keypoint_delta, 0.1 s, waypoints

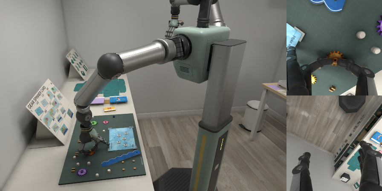R 264 256 1740, 0 100 0, -72 0 -69, 126, tips 0 -75 145, 23 74 147, 0 74 147, -23 74 147. L -274 727 828, 4 100 3, -72 5 -69, 8, tips 0 16 129, 23 -98 133, 0 -10 130, -23 -99 132. Base. Camera 744, 1 42 91, 100 -1 0

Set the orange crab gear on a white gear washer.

R501500500499500500499500500 L515475505506500506494501495t500496498i500507506m500506498r500509507 B500500500
